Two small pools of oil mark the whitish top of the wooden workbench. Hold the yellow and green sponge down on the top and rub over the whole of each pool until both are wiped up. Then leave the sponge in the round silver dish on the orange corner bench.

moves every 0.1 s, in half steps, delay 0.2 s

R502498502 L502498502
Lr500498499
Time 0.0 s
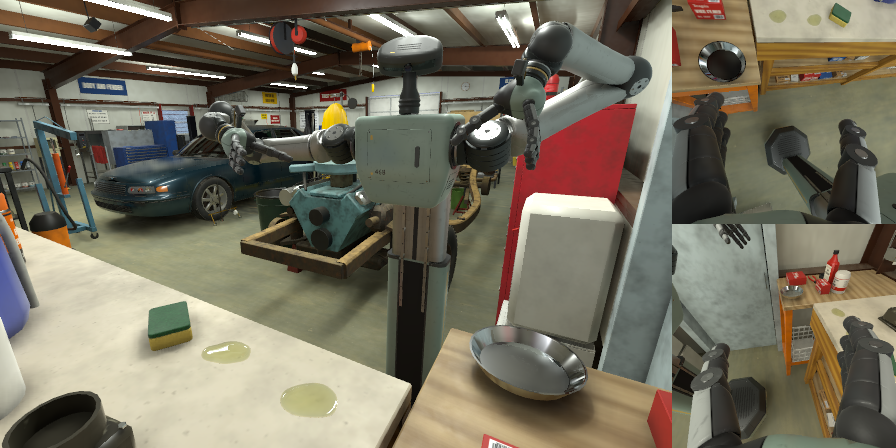C517 R456521460572535440437495422126t500425645i523574647m500574647r477574647e424525575 L577512416447579471433481571126t500576645i523426647m500426647r477426647e681478473

L502500502r500490495
Lr500486493
Lr500480489
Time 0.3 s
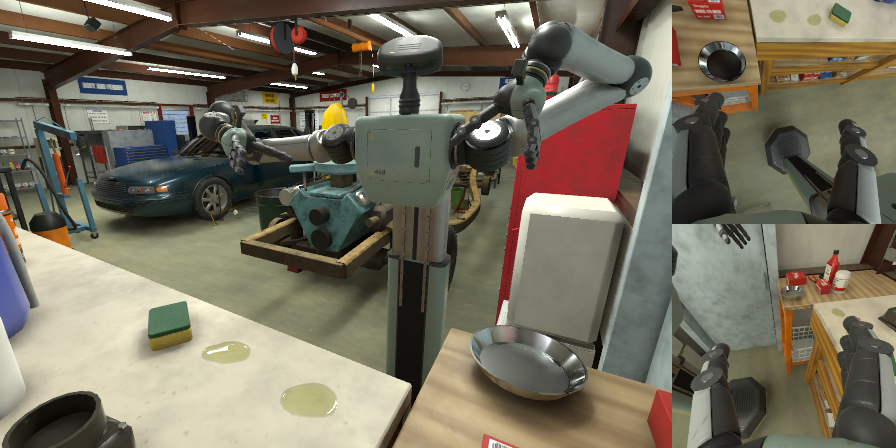C517 R456521460572535440437495422126t500425645i523574647m500574647r477574647e424525575 L577512416447580471433481571126t500576645i523426647m500426647r477425646e681478473

Lr500485491
Lr500487491
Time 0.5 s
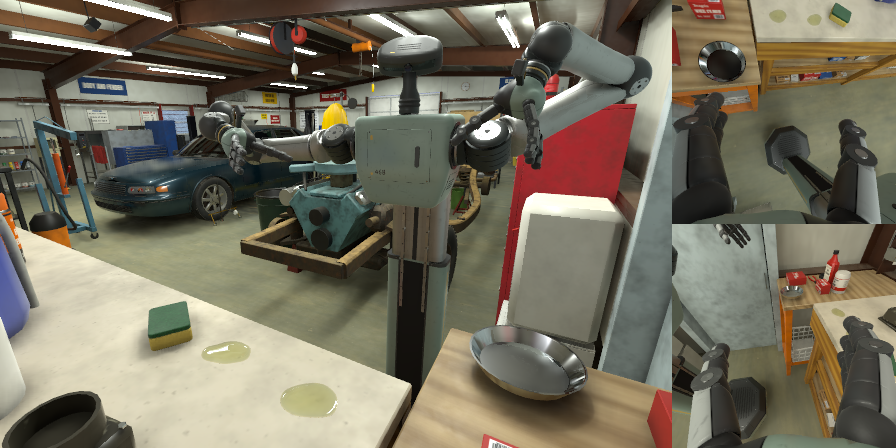C517 R456521460572535440437495422126t500425645i523574647m500574647r477574647e424525575 L577512416447580471433481571126t500576645i523426647m500426647r477415641e681478473

Lr500491493
hold
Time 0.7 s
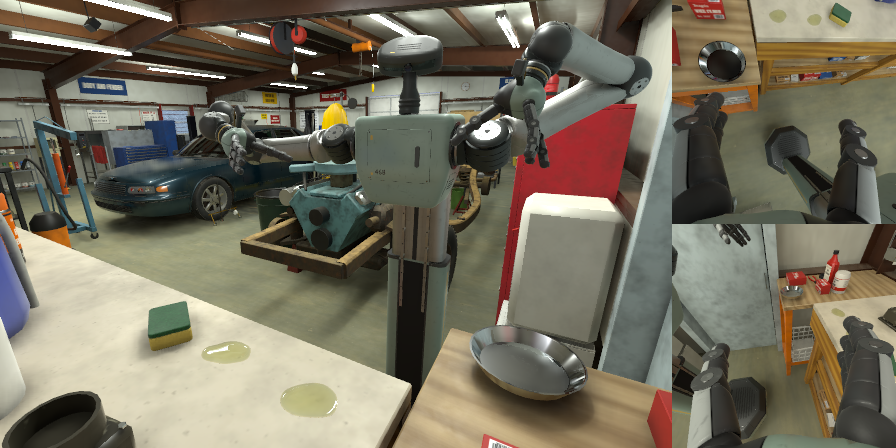C517 R456521460572535440437495422126t500425645i523574647m500574647r477574647e424525575 L577512416447580471433481571126t500576645i523426647m500426647r477405635e681478473

hold
L500502500500502504500
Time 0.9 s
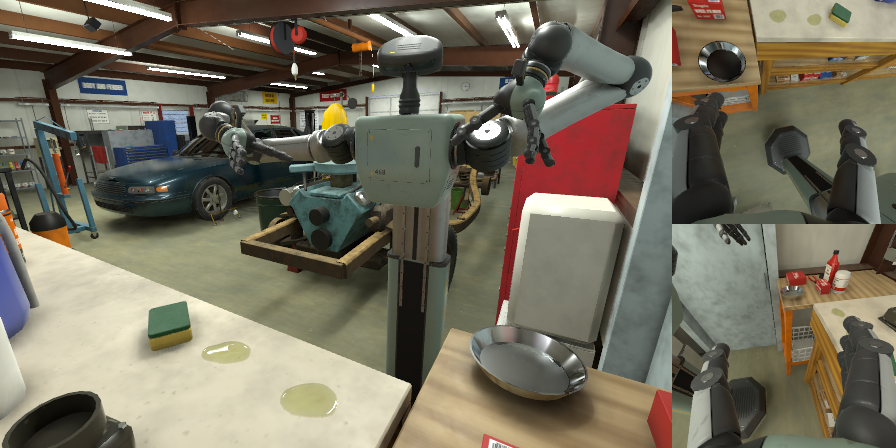C517 R456521460572535440437495422126t500425645i523574647m500574647r477574647e424525575 L577512416447580471433481571126t500576645i523426647m500426647r477399631e681478473

L496510496502504508500
L489518491505506516500i500501500m500501500
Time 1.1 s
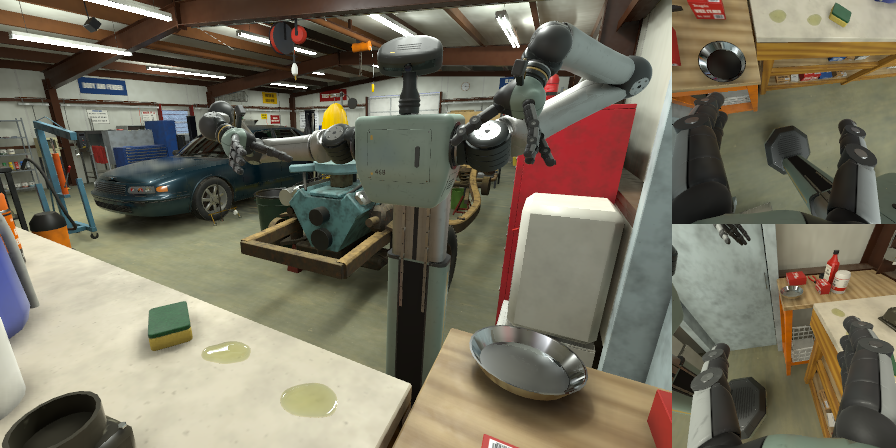C517 R456521460572535440437495422126t500425645i523574647m500574647r477574647e424525575 L577512415447579471433481571126t500576645i523426647m500426647r477399630e681478473

L483526483507508524500
L471536480508512528500
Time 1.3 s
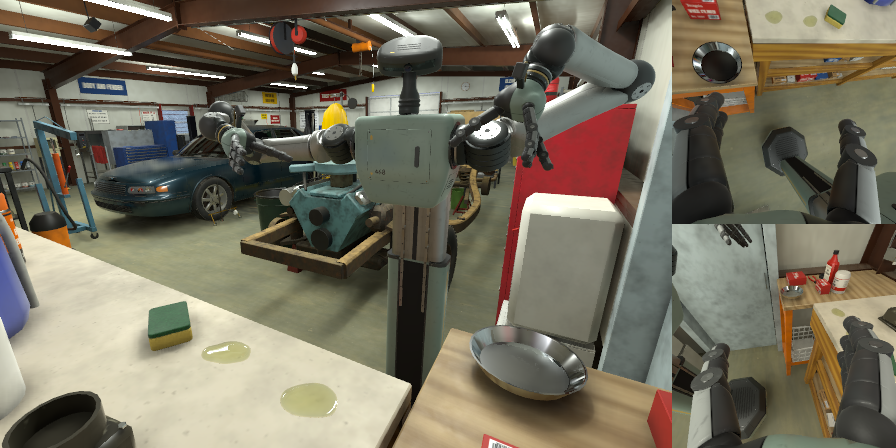C517 R456521460572535440437495422126t500425645i523574647m500574647r477574647e424525575 L576514415443578473435477572126t500576645i523426647m500426647r477399630e682480471

L457544476508512528500
L440548475508510528500t500499500
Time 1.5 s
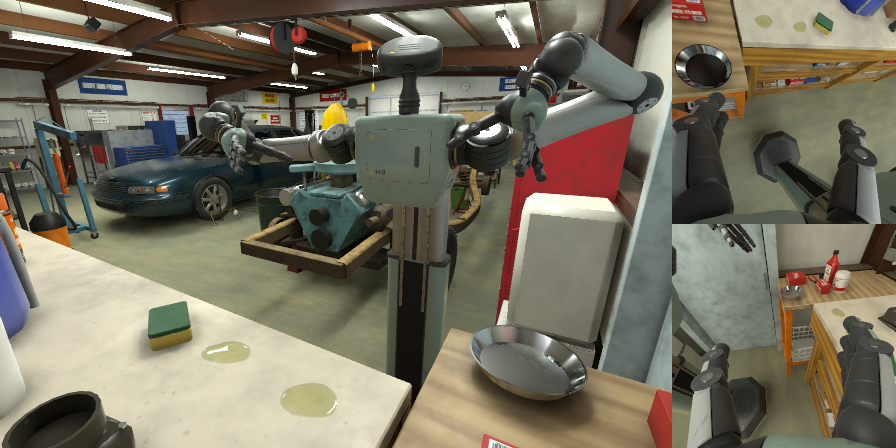C517 R456521460572535440437495422126t500425645i523574647m500574647r477574647e424525575 L573517413435572478440469574126t500576645i523427647m500427647r477399630e685487466

L426548474503508524500
L419548477501506520500
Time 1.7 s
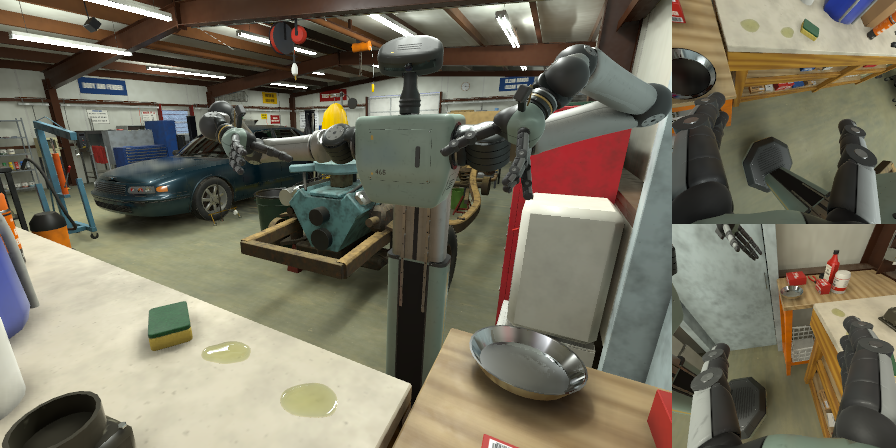C517 R456521460572535440437495422126t500425645i523574647m500574647r477574647e424525575 L567522410426566483448460576126t500576645i523427647m500427647r477399630e686494460

L415544479499504516500
L413540479497500510500i500501500m500501500
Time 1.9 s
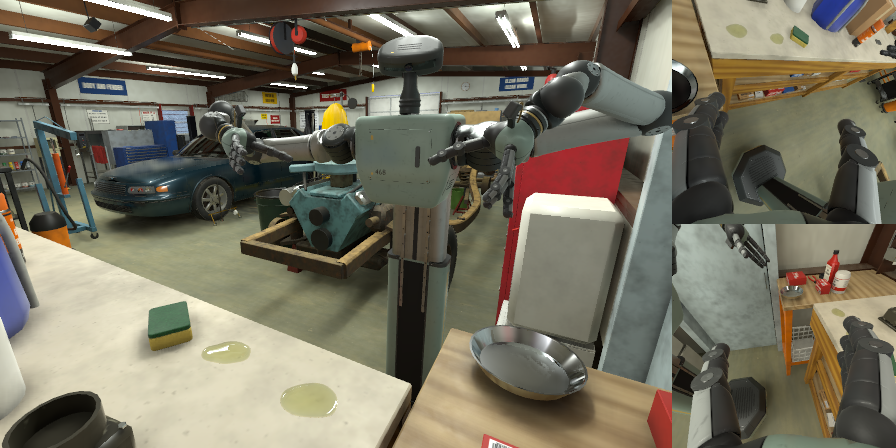C517 R456521460572535440437495422126t500425645i523574647m500574647r477574647e424525575 L558528407421559487454455577126t500575645i523427647m500427647r477399630e684499452

L413538481494498504500
L413534481494498502500e403614383
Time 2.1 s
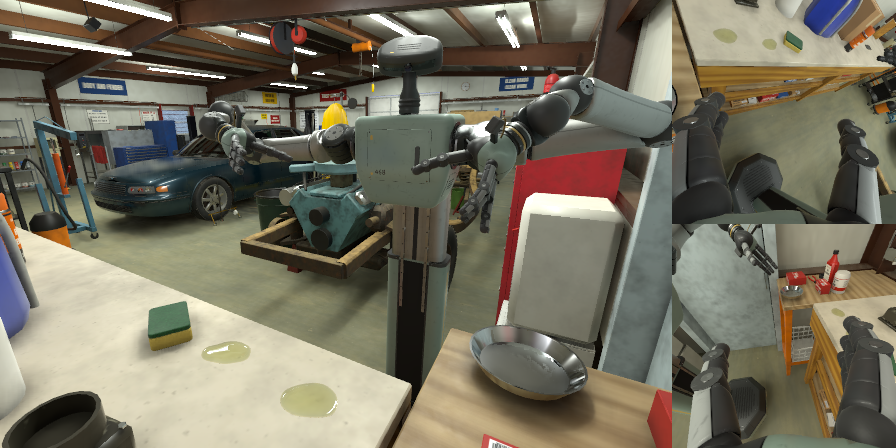C517 R456521460572535440437495422126t500425645i523574647m500574647r477574647e424525575 L548533404418555488457453577126t500574645i523427647m500427647r477399630e680505440

L411532483494496502500
L409530487492496498500
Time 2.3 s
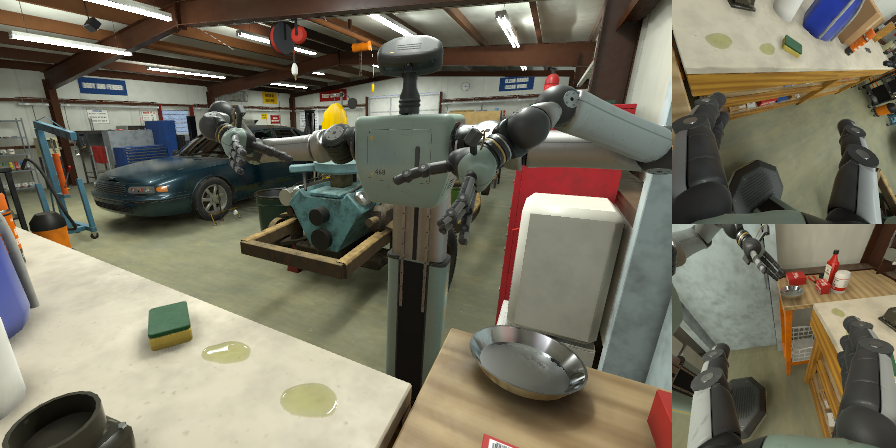C517 R456521460572535440437495422126t500425645i523574647m500574647r477574647e424525575 L539537402417554487458454578126t500574645i523428647m500428647r477399630e672518426

L407530489490496495500
L405528488490494495500t500499500
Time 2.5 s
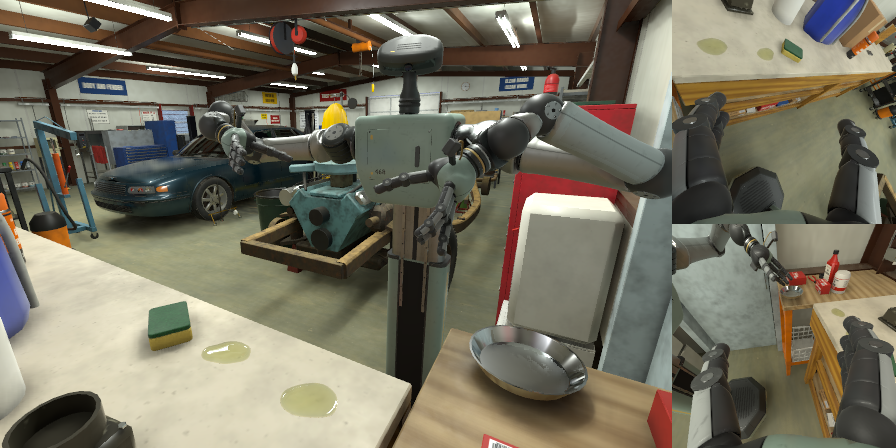C517 R456521460572535440437495422126t500425645i523574647m500574647r477574647e424524575 L528541400417553485457455578126t500574645i523428647m500428647r477399630e660528415

L405528488490494495500
L407528485490492493500
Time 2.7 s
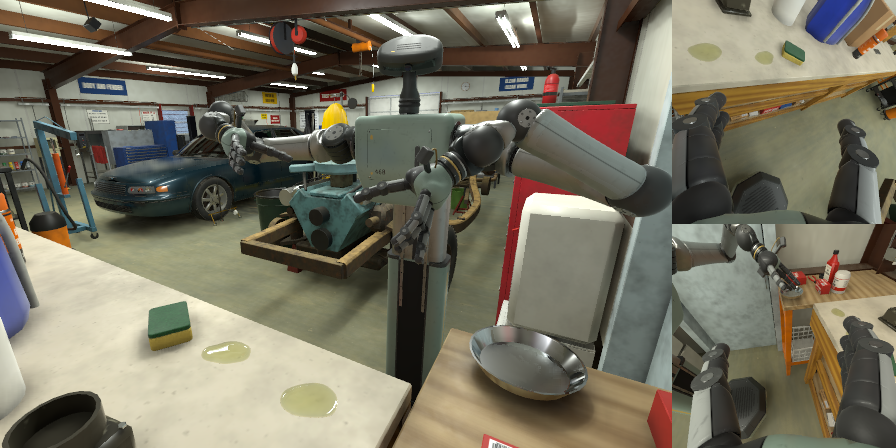C517 R456521460572535440437495422126t500425645i523574647m500574647r477574647e424524576 L518544398418554482456459580126t500574645i523428647m500428647r477399630e647535407

L407526485489492491500
L405524488489492491500
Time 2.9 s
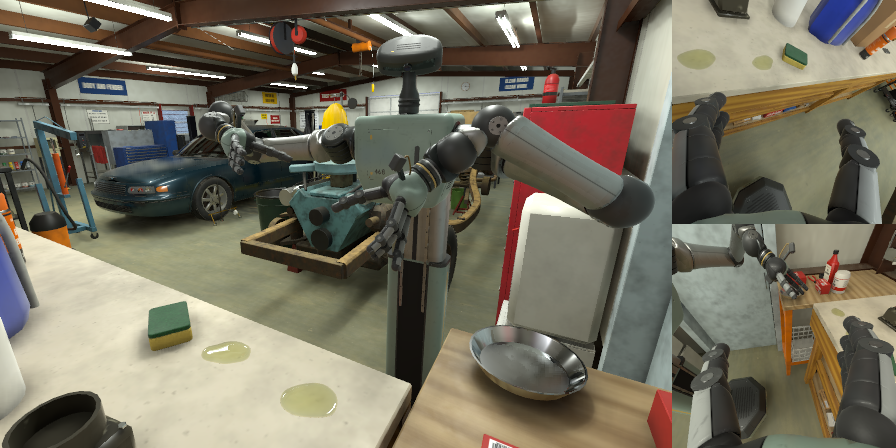C517 R456521460572535440437495422126t500425645i523574647m500574647r477574647e424524576 L507548397420556479453463580126t500574645i523428647m500428647r477399630e634539402

L403524488489492489500
L407524487489492489500
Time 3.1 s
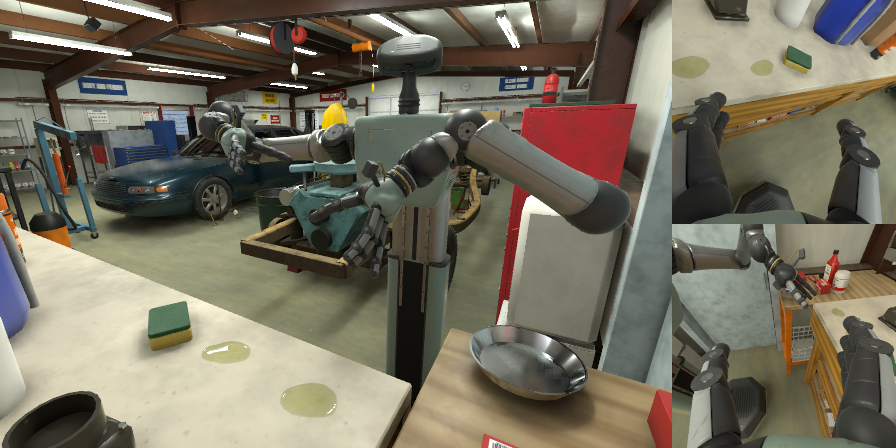C517 R456521460572535440437495422126t500425645i523574647m500574647r477574647e424524576 L496551395422558475450468580126t500573645i523428647m500428647r477399630e620540399

L407524489489494491500
L405524490487492489500t500498501i500502501m500502501r500499499
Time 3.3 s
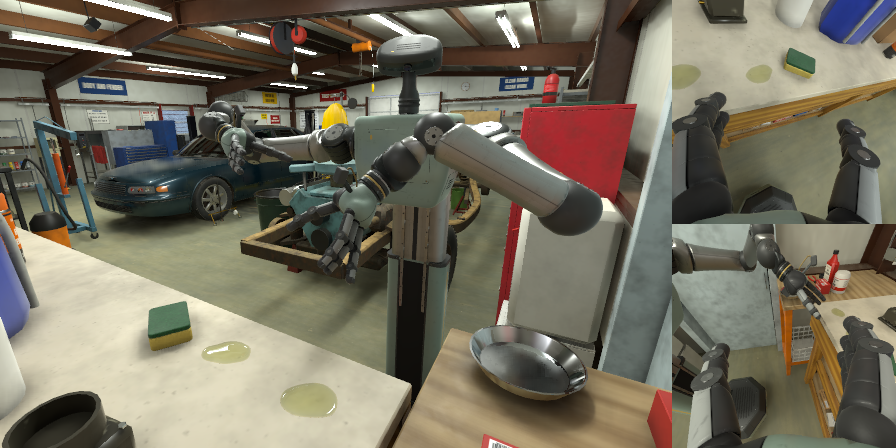C517 R456521460572535440437495422126t500425645i523574647m500574647r477574647e424524576 L485554394426560471447473580126t500573645i523428647m500428647r477399630e607540397

L405522488487492487500t500495502i500504502m500504502r500501501
L405522488487492485500t500499500i500501500m500501500r500499499
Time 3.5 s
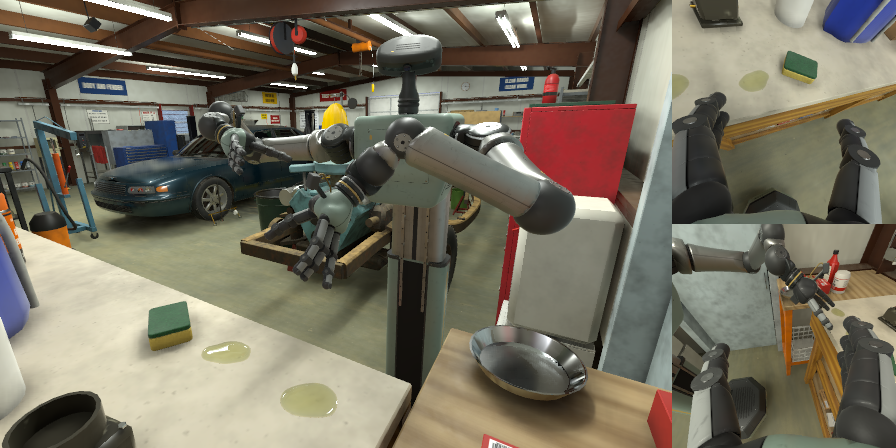C517 R456521460572535440437495422126t500425645i523574647m500574647r477574647e424524576 L474557392429562467444478580126t500573645i523428647m500428647r477399630e595539398

L405522488487490485500t500496501i500503501m500503501r500501500
L407520489487490487500t500494502i500505501m500505501r500504503
